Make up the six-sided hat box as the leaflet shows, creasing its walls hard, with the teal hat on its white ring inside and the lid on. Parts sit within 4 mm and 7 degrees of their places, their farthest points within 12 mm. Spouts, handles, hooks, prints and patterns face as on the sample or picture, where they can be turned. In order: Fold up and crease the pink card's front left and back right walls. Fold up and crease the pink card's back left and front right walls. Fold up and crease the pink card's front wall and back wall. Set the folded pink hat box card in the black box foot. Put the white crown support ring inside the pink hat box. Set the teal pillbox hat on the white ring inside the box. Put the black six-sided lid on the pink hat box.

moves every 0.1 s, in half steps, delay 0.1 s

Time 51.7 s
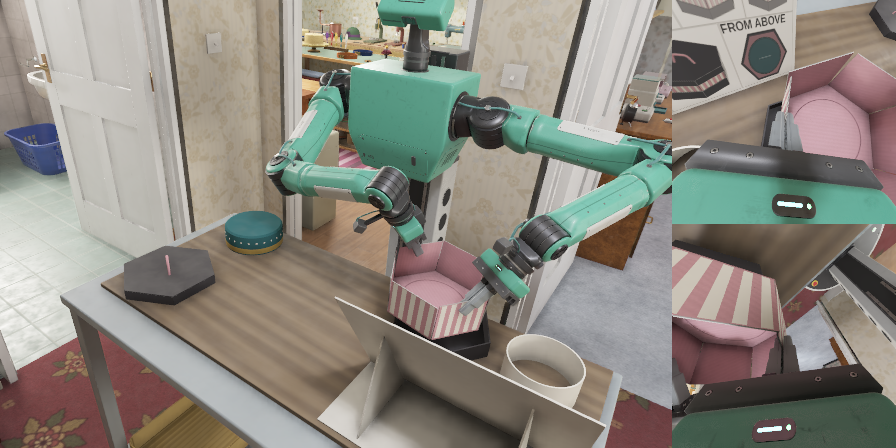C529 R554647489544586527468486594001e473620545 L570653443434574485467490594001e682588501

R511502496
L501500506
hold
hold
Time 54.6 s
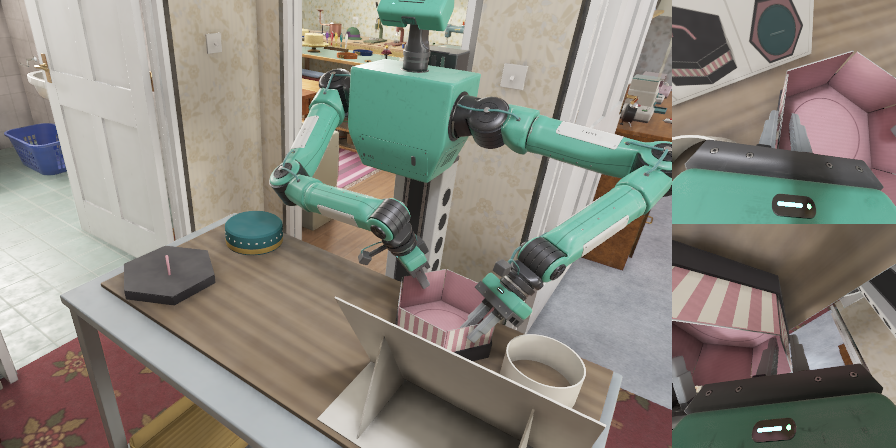C529 R556667487547587517467499594018e472630550 L573666441437574478467500594018e681591499

R495492503 L503490505
R491480501 L512482509
R480464498 L526468512
R469448495 L541450515
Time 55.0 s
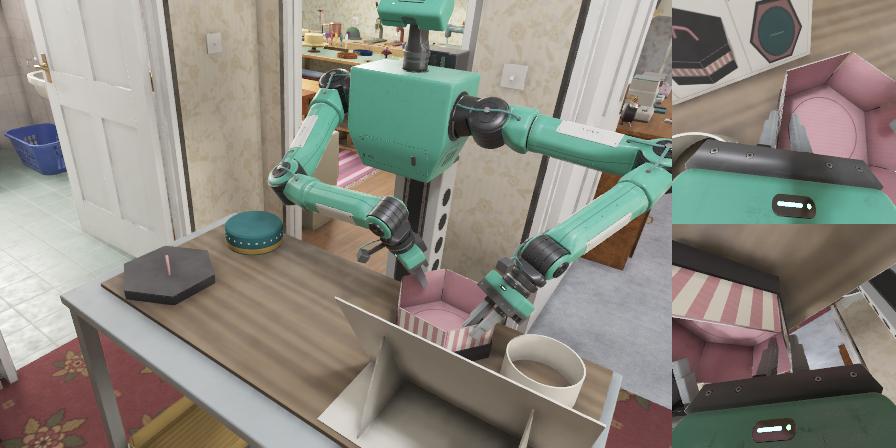C529 R555665487547587516467500594018e471629550 L574664442437574478467500594018e682589500

R460440496497498502500 L554442512499498498500
R454444504493492509500e476470496 L563444500501494495500
R449460516490488515524 L571458478506490490515
R447476525486484520500 L579474453508484486500
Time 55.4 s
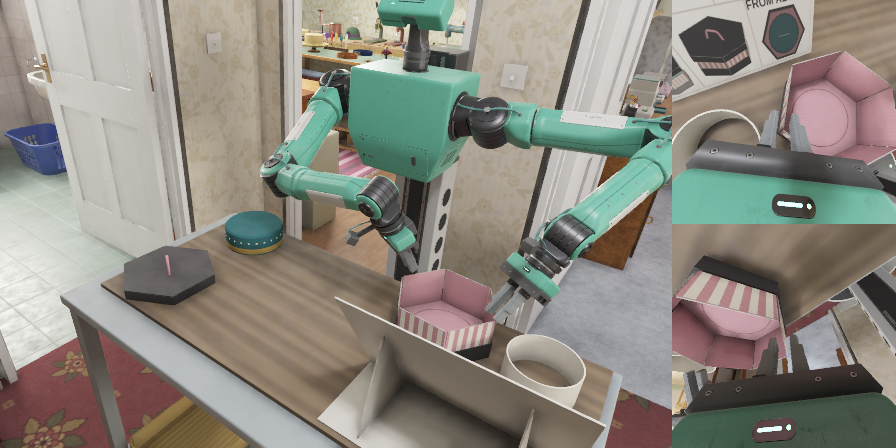C529 R545653487541590515463502593031e464622549 L588652441441577477464500593018e688577510

R444488531484482524500 L585488435509482483500e501502502
R444492536483480526500 L587494427509480480500e500514496
R443492537481480527500 L586496425509478480500
R444492538481480527500 L585502428509480480500
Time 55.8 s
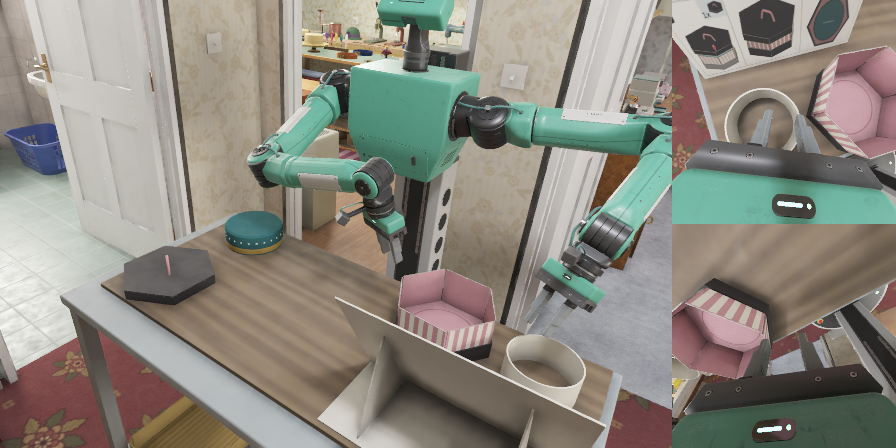C529 R534651493523597507450505586042e454616552 L606651427454585475451499587033e688578510

R443490537481480527500 L576518436508484481500
R444490536483480526500 L562536449506488487500
R446490535483480526500 L544546464502492492500
R448490534484482524500 L529542478500496496500
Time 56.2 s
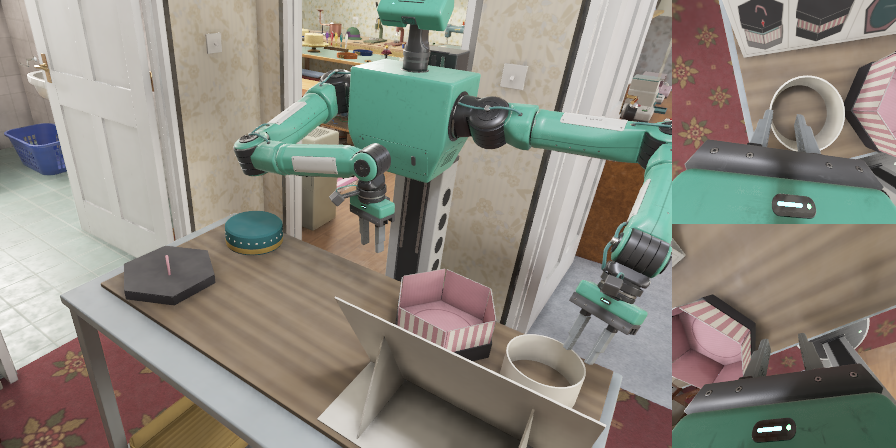C529 R523649500506600498438505579042e447612555 L619656416464590476443499582033e686581507

R456492528486484520500 L513528490
R468494521490488515500
R482496513494494510500
R492496507498498504500
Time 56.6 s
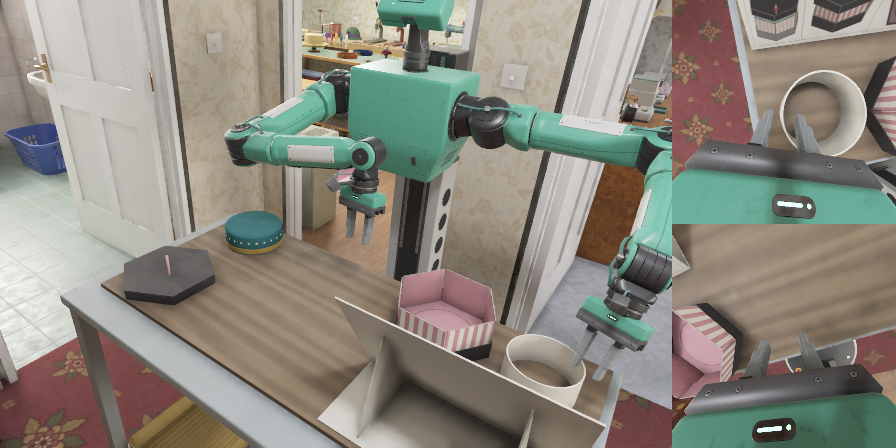C529 R515648505493599488430503571042e440606558 L621661413465591476442500582033e685583504

hold
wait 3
L499496503
R499498503 L499494503
hold
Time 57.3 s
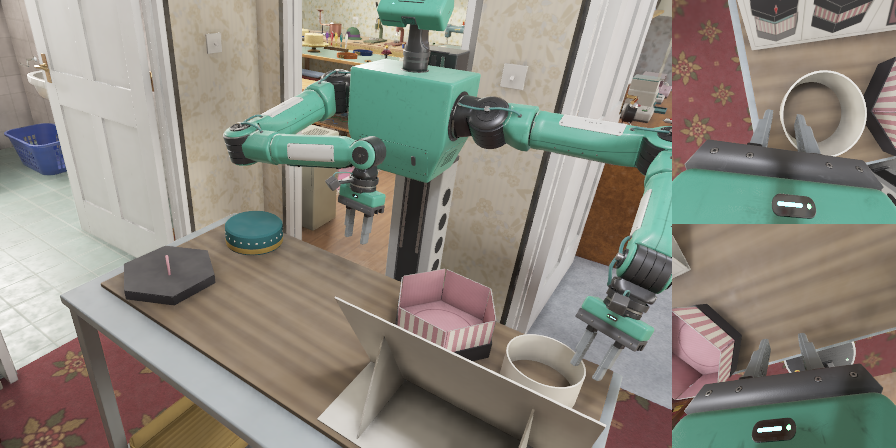C529 R515648505492599488430503571042e440606559 L621661413465591475442500582033e685583505

hold
hold
L496504500
L493512497
L489524493
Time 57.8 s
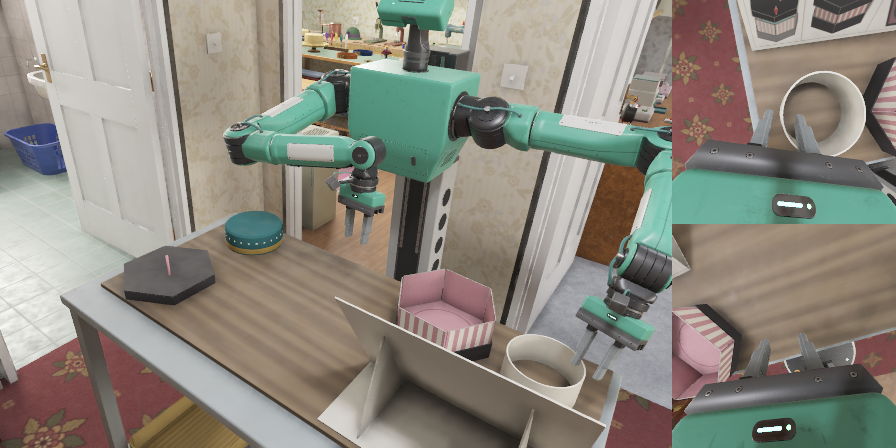C529 R515648505492599488430503571042e440606559 L621661413465591475442500582033e685583504

L488530491500498500500
L486534492
L486532492
L490524495
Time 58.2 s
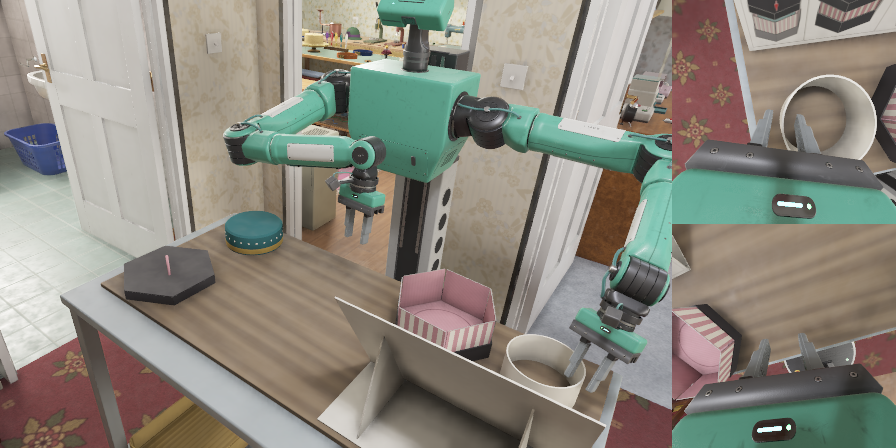C529 R515648505492599488430503571042e440606559 L618669411465591475442500581033e682589500

L492514498
hold
hold
L499498503500500500467
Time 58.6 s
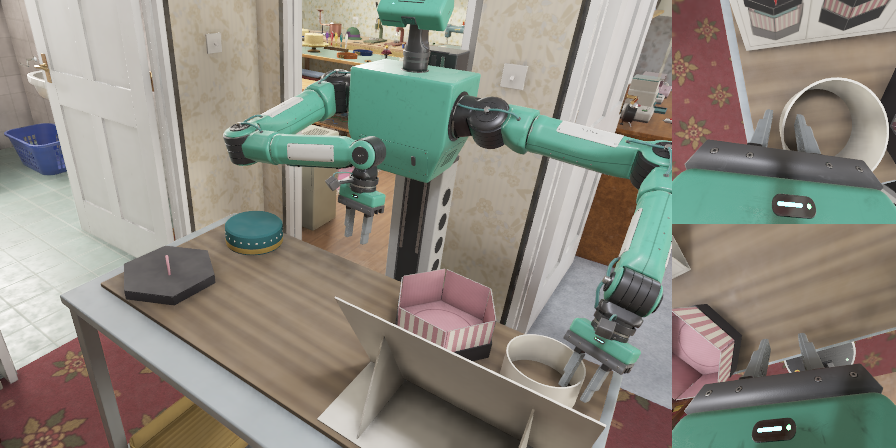C529 R515648505492599488430503571042e440606559 L617672410465591475442500581033e681590499

L499498503
hold
hold
hold
